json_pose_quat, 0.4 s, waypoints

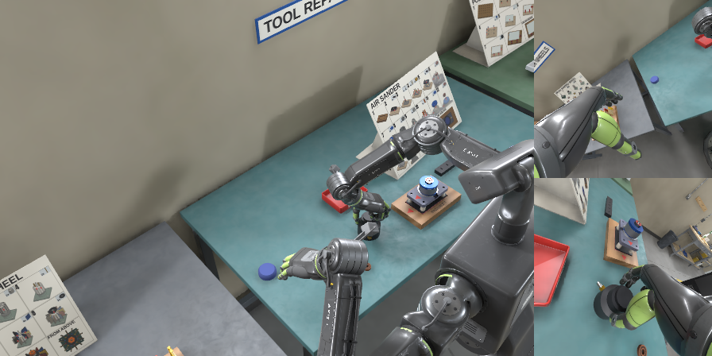R 468 -126 928, 0 0 -100, -53 -85 0, 61, tips 15 9 124, 23 85 125, 6 86 125, -10 41 66, -21 39 60. L 291 342 1248, 0 0 -100, -100 0 0, 96, tips 15 12 123, 21 -106 124, 4 -106 125, -13 -107 122, -28 -104 102. Base. Camera -199 862 2266, 55 -47 -69, -72 -69 -10
{"right": {"position": [0.468, -0.126, 0.928], "rotation": [0.000, -0.962, 0.273, 0.000], "gripper": 0.061, "thumb": [0.015, 0.009, 0.124], "index": [0.023, 0.085, 0.125], "middle": [0.006, 0.086, 0.125], "ring": [-0.010, 0.041, 0.066], "little": [-0.021, 0.039, 0.060]}, "left": {"position": [0.291, 0.342, 1.248], "rotation": [0.001, 0.707, -0.707, 0.000], "gripper": 0.096, "thumb": [0.015, 0.012, 0.123], "index": [0.021, -0.106, 0.124], "middle": [0.004, -0.106, 0.125], "ring": [-0.013, -0.107, 0.122], "little": [-0.028, -0.104, 0.102]}, "base": [0.000, 0.000, 0.000]}

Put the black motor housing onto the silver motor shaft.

{"right": {"position": [0.467, -0.127, 0.927], "rotation": [-0.002, -0.962, 0.273, -0.002], "gripper": 0.048, "thumb": [0.015, 0.016, 0.124], "index": [0.023, 0.077, 0.125], "middle": [0.006, 0.078, 0.125], "ring": [-0.010, 0.041, 0.065]}, "left": {"rotation": [0.001, 0.707, -0.707, -0.001]}, "base": [0.000, 0.000, -0.001]}
